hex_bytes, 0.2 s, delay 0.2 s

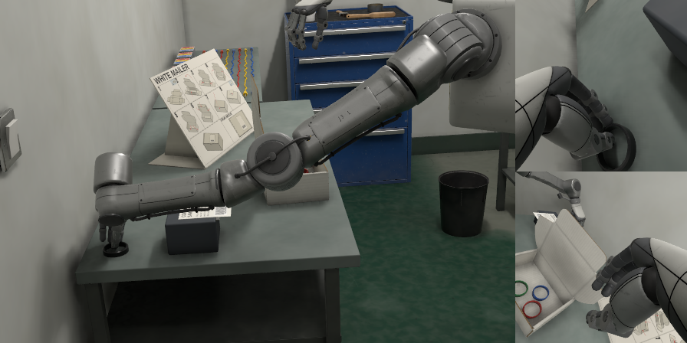R 116 357 1904, -12 99 -7, -85 -14 -51, 28, tips 15 28 134, 25 73 136, 7 73 135, -12 73 131. L -364 682 1426, -21 98 1, 16 5 -99, 10, tips 16 -37 134, 24 -61 136, 7 -64 135, -12 -62 132. Base. Camera 1580, -2 35 94, 100 6 0

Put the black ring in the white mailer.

7FA801803800800800B9C800800800800800800800800800800800800800800800800800800FFF8047E680180080D805800827801800800800800800800
